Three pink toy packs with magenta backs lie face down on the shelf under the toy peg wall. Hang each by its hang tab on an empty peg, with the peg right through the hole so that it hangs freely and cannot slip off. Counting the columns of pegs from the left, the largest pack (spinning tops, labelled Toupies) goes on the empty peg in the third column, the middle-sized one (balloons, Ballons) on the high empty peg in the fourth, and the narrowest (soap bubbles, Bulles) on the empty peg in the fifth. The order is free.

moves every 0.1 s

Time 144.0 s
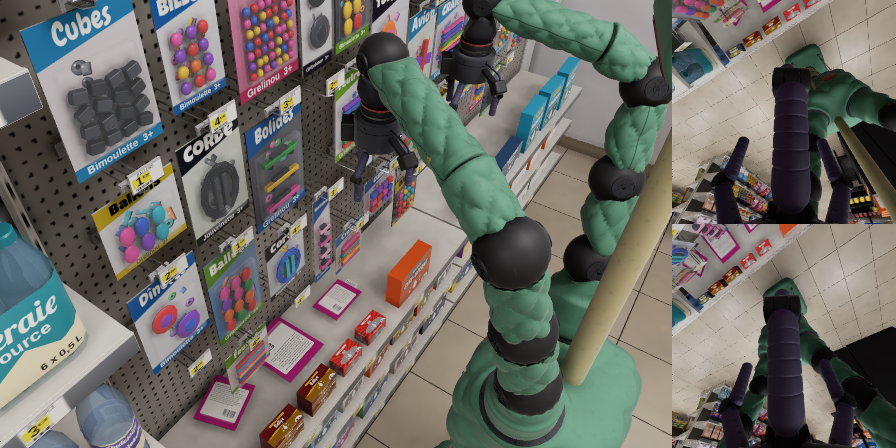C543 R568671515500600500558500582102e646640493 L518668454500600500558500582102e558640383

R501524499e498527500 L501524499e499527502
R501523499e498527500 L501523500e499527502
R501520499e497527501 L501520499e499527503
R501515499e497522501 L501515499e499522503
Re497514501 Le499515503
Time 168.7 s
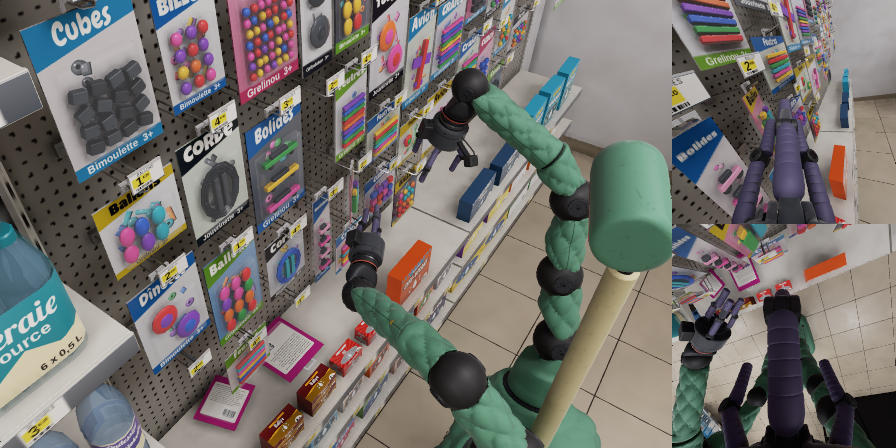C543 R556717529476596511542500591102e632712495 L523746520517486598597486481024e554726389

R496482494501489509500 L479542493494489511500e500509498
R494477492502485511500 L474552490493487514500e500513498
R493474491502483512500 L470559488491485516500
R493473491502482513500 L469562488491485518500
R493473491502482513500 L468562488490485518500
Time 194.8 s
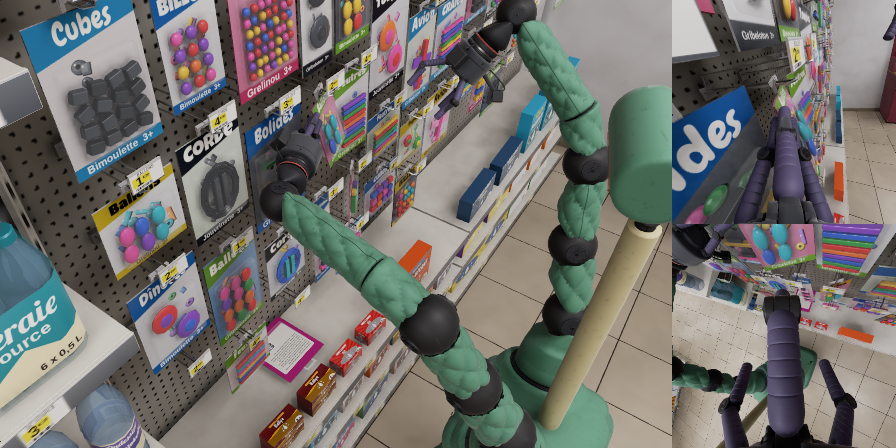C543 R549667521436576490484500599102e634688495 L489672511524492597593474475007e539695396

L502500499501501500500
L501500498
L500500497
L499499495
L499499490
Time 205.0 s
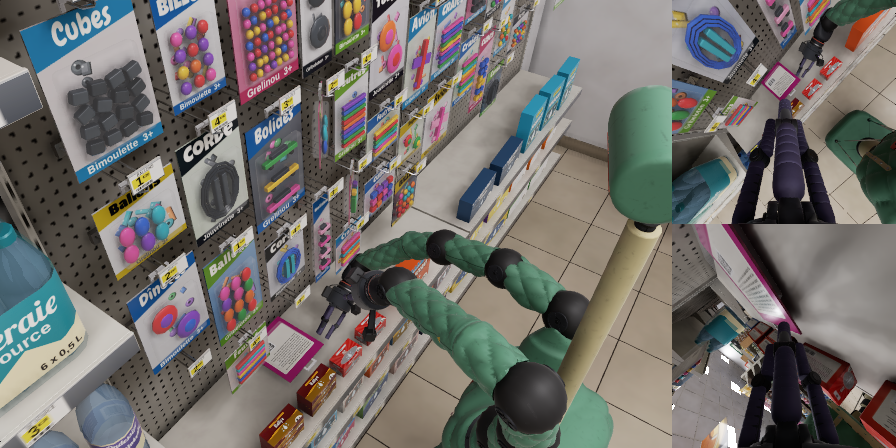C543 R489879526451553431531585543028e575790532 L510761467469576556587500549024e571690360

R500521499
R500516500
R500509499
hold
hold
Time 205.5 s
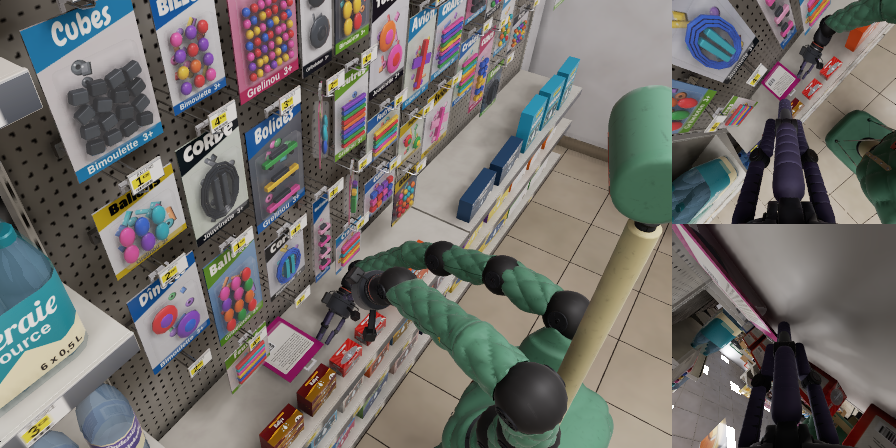C543 R489885526451553431531585543028e575797530 L510761467468576556587500549024e571690360

hold
R500499499
R499499498
R497498494
R494498490
R492498487
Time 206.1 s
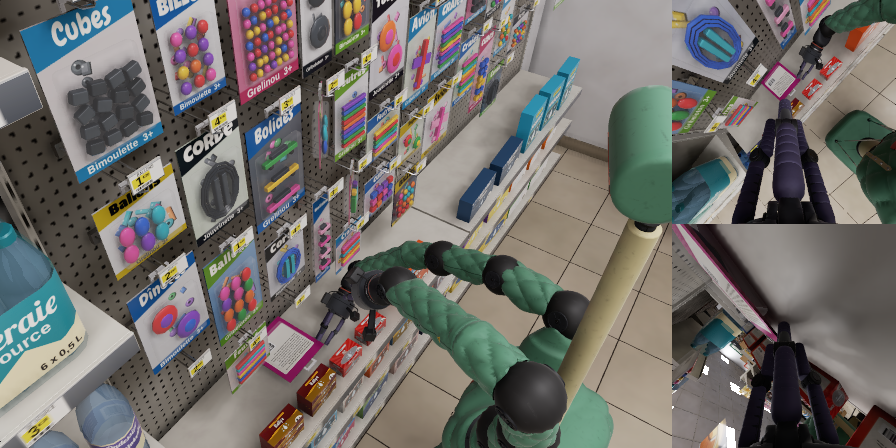C543 R488885525451553431531585543028e574797530 L510761468469576556587500549024e571690360

R491498488
R494499491
hold
hold
R500498498500500500472
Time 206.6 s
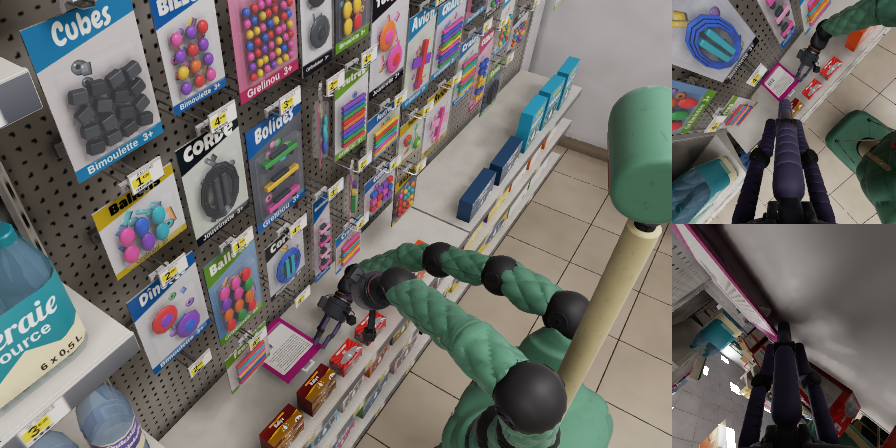C543 R486885522451553431531585543028e573797528 L510761467469576556587500549024e571690360

hold
R501498499
R501498500
hold
hold
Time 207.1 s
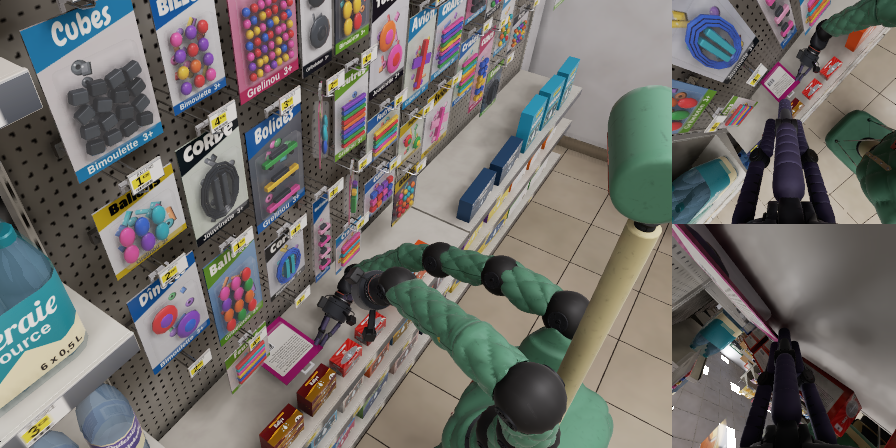C543 R486885522451553431531585543012e573797528 L510761467469576556587500549024e571690360

hold
R501497500
R500495500
R500493500
R500491500
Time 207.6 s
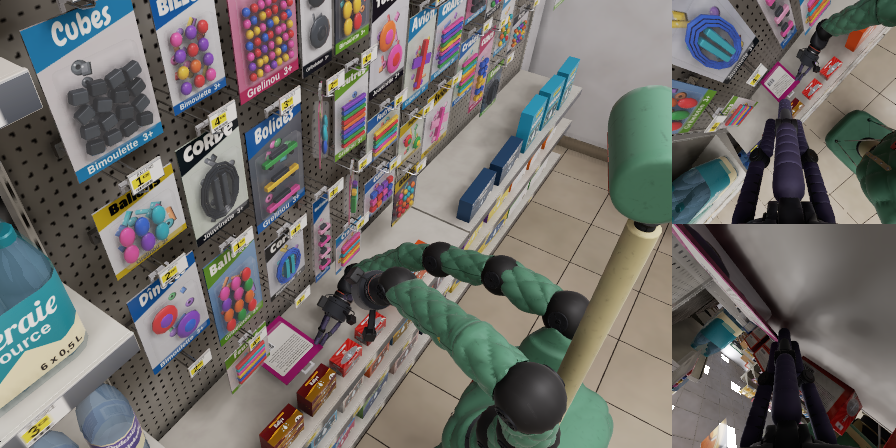C543 R486884522451553431531585543011e573796528 L510761467469576556587500549024e571690360

R500488500
R501486500
R501488500
R501492500
hold
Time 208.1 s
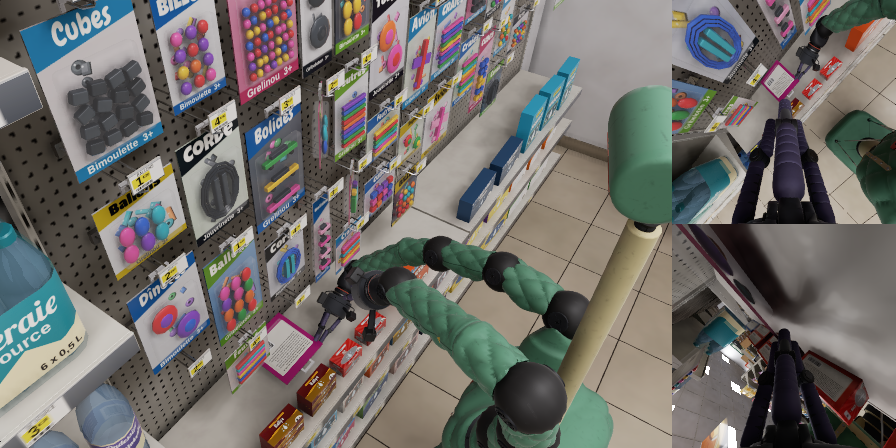C543 R486881522451553431531585543010e573792529 L510761467469576556587500549024e571690360

hold
hold
R502494498498502500500
R504490496494504500500
R507483494490507499500
R509479493487509498500
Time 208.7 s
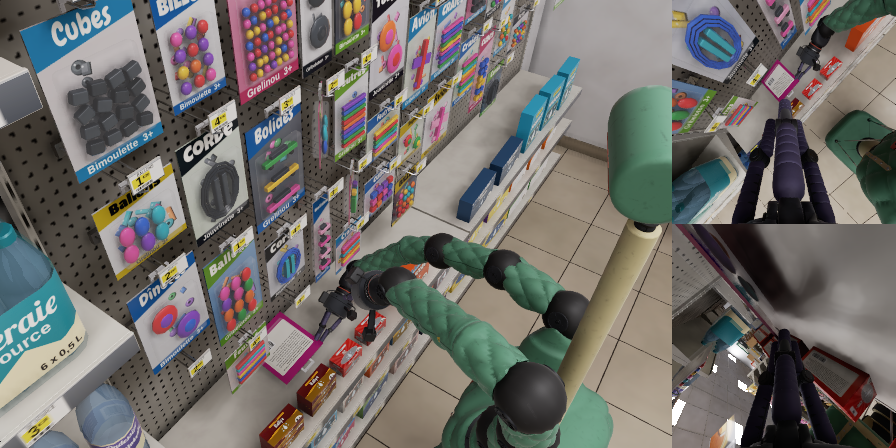C543 R486878521448549430533587537010e574789531 L510761467469576556587500549024e571690360

R510473491484511496500
R511470490481512495500
R511468489480512493500
R512467488480511492500
R511466488480510491500
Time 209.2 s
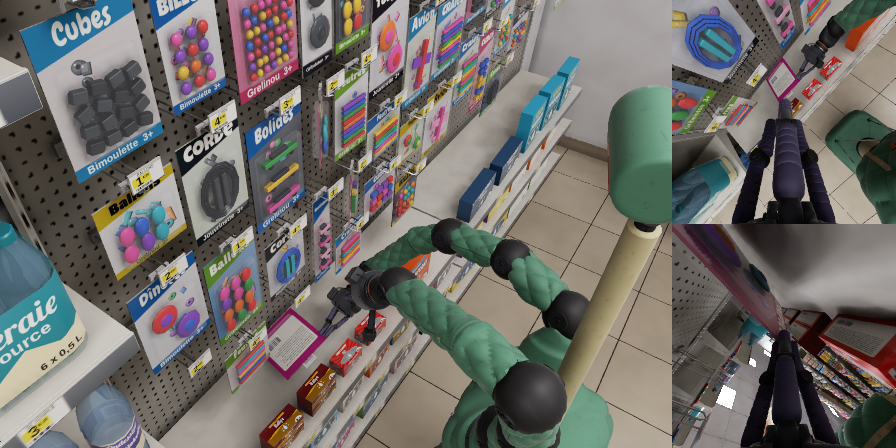C543 R490867517439535429543590508008e579779535 L510761468469576556587500549024e571690360

R510465488480509490500
R509465488480508490500
R509464489480508490500
R509464489480508490500
R509464489480508490500
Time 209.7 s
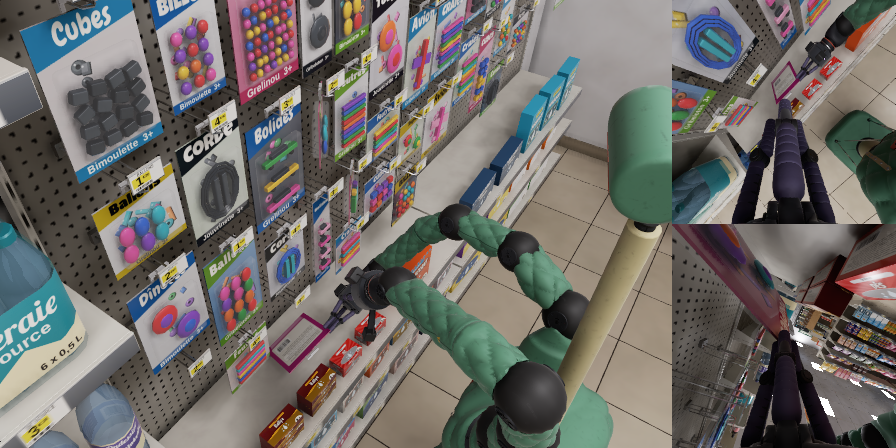C543 R494853513435526429556580477007e583767536 L510761468469576556587500549024e571690360

R508464489480507490500
R507464489479507490500
R507464490479507490500
R507463490480507490500
R508463490480507490500
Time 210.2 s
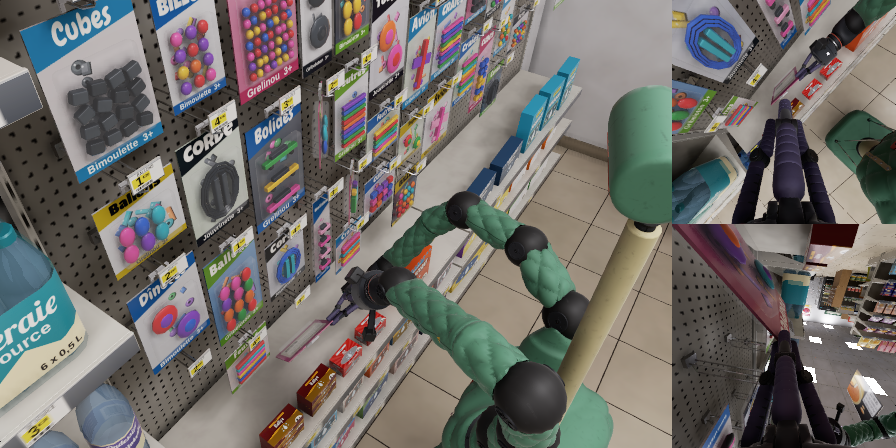C543 R497839508430516430563560451007e586756536 L510761468469576556587500549024e571690360

R508463490480508490500
R508463489480508490500
R508463489480509490500
R507463489480509491500
R507464489480510491500
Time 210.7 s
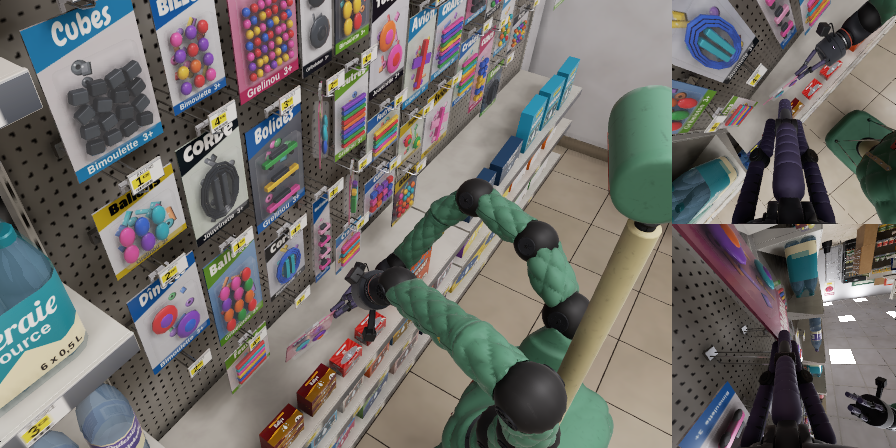C543 R500824504424509436563533430007e591744534 L510761468469576556587500549024e571690360

R505464489480510492500
R504465490481511493500
R502469491483510495500
R501474493486508496500
R500482495490505498500
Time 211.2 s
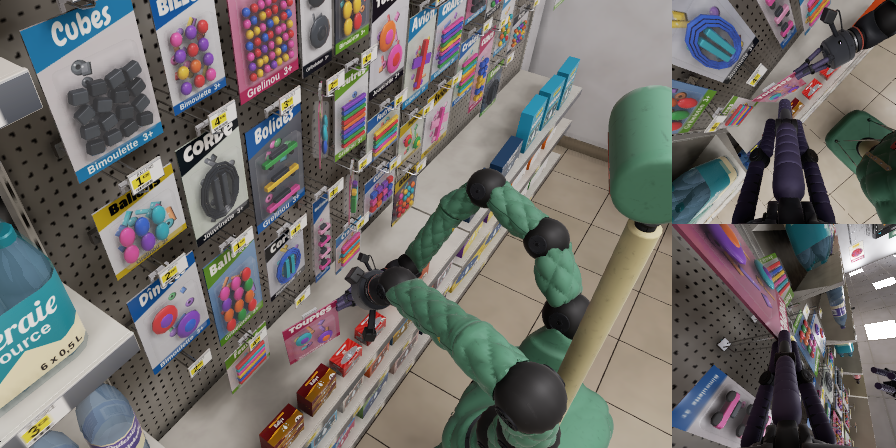C543 R502811501416502446554506416007e595733530 L510761467469576556587500549024e571690360

R500487497494503499500
R500493498496502500500
hold
hold
hold
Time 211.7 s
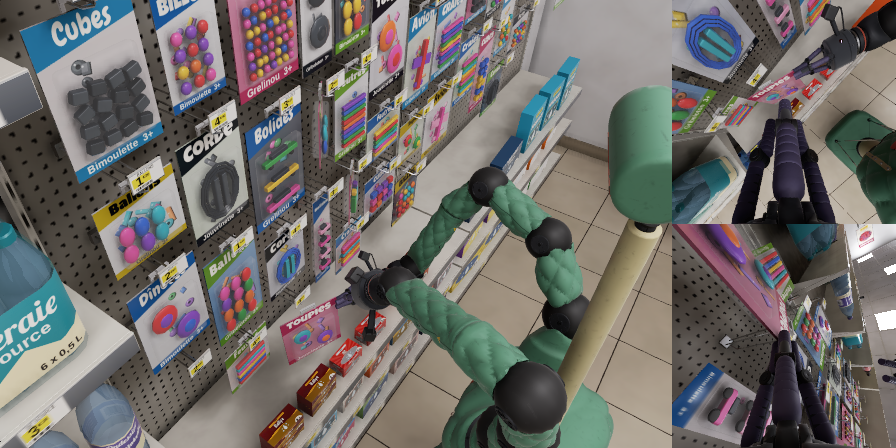C543 R501809500414500449551500414007e595731529 L510761467469576556587500549024e570690360

R500500501499500503500
R500502503498500505500
R499503504496500507500
R498504505496500507500
R496501505
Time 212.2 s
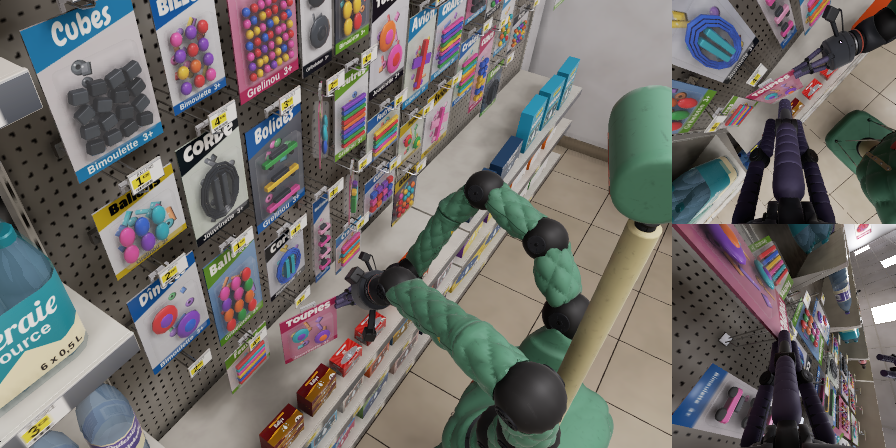C543 R501810501414493449551500414007e594736531 L510761468469576556587500549024e571690360

R493500506
R491498508
R489498508
R489498509
R488498509
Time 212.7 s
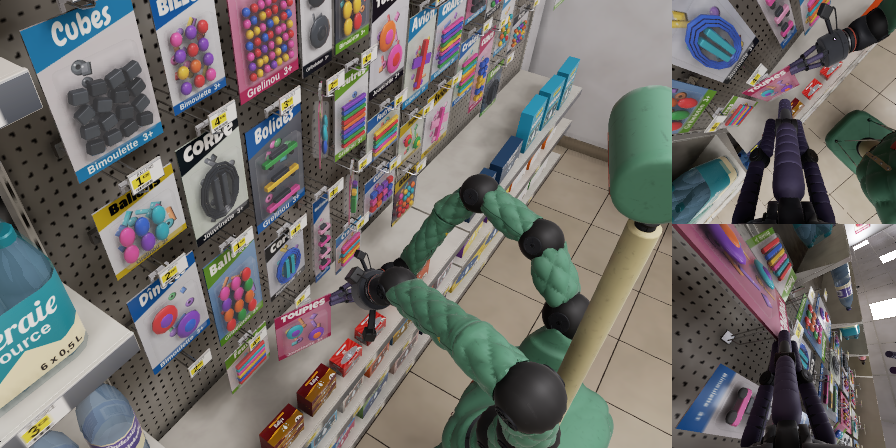C543 R497810504414491449551500414007e591739531 L510761467468576556587500549024e571690360

R487499510
R485500510
R485501511
R486501510
R491500507
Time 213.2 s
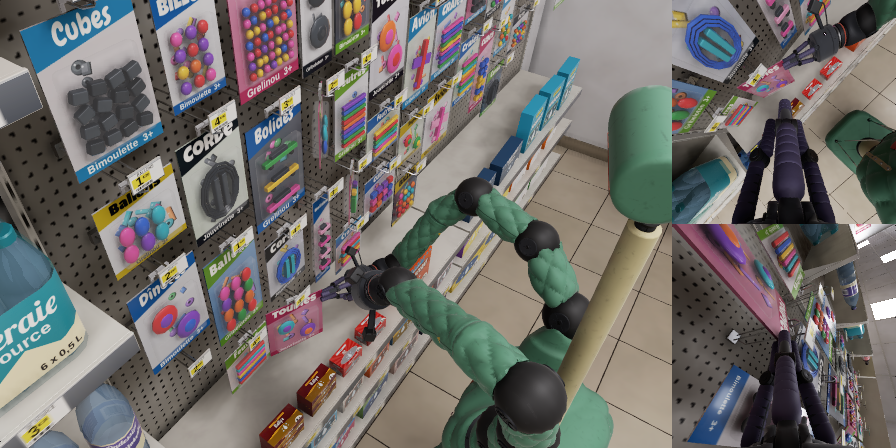C543 R491811509415491449551500414007e589742532 L510761467468576556587500549024e571690360

R495499504
hold
hold
hold
R501499500499500501517
hold
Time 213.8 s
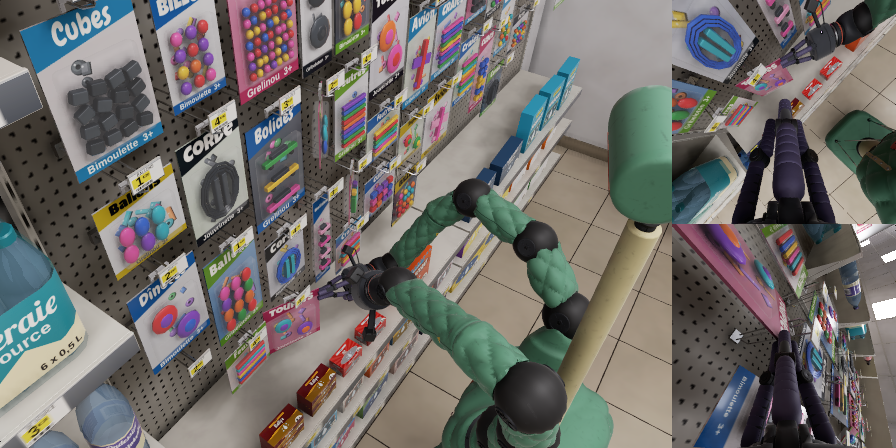C543 R489811510414491449551500414007e588743532 L510761467469576556587500549024e571690360

hold
R502499500
R504499501
R506500502
R511500505
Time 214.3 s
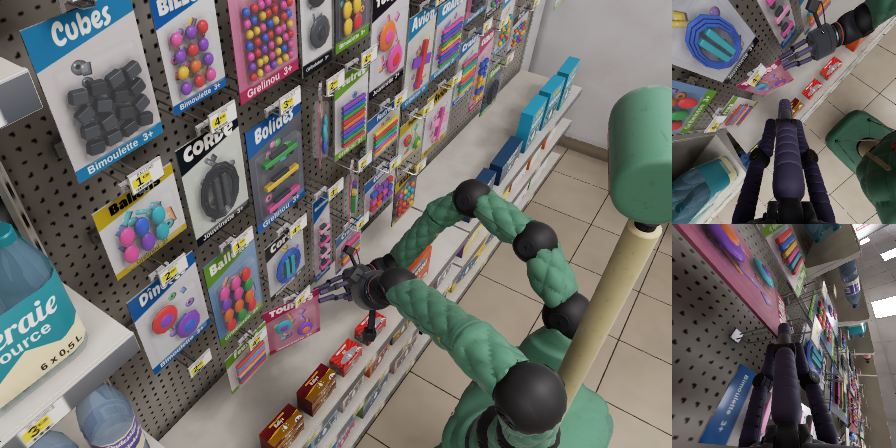C543 R490812510414490449551500414024e588743532 L510761467469576556587500549024e571690360

R516500506
R523500503
R530500497
R537500488
R542500481500500501516
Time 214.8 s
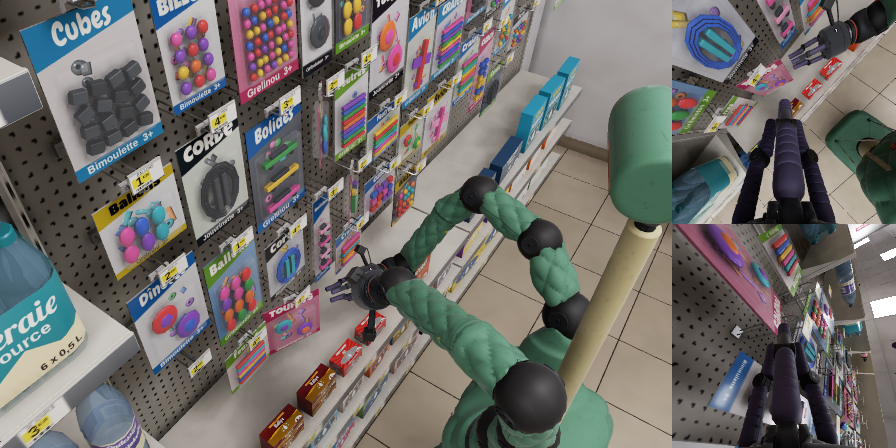C543 R499812511414490449551500414024e594741534 L510761468469576556587500549024e571690360

R544500476
R543500475500500500540e517490506
R541499474500500500540e515491506
R537498475500499500539e515492503
R526498481
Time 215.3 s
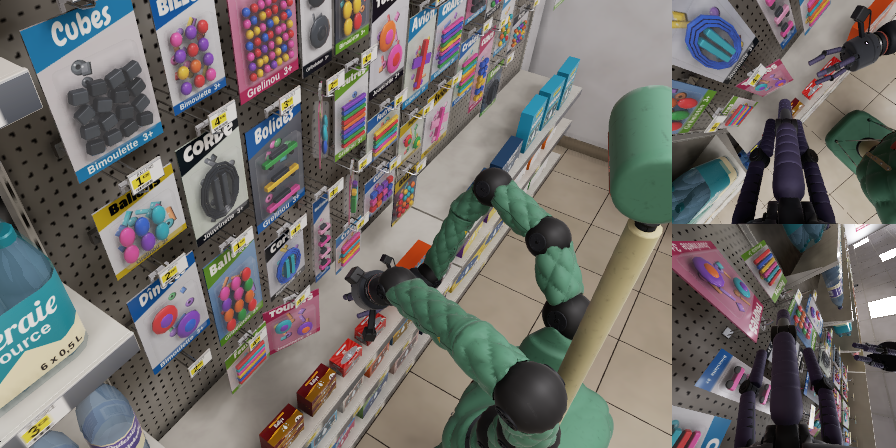C543 R517813501414490450550500414068e601737536 L510761468469576556587500549024e570689360

R514498489
hold
R501499499
hold
hold
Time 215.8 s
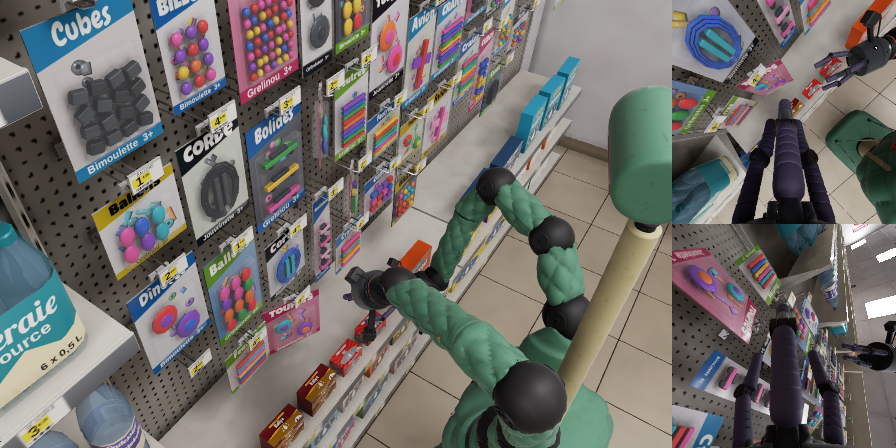C543 R520813499414490449551500414071e603737536 L510761468469576556587500549024e570690360

hold
hold
hold
hold
hold
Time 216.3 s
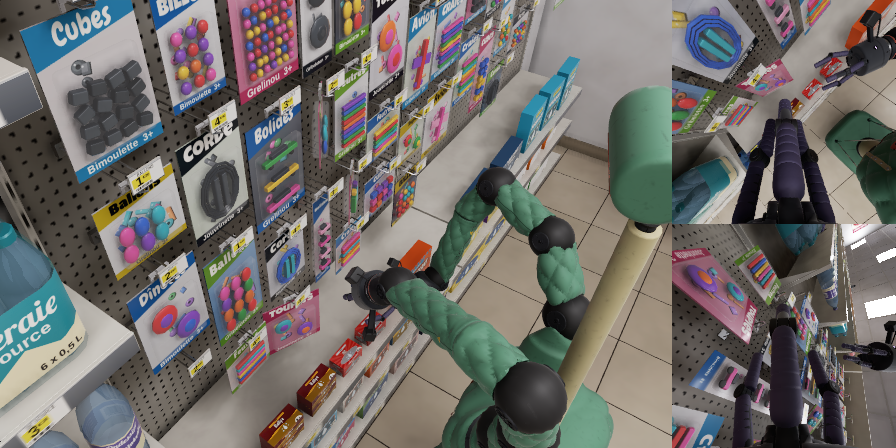C543 R520813499415490449551500414071e603737536 L510761468469576556587500549024e571690360

done
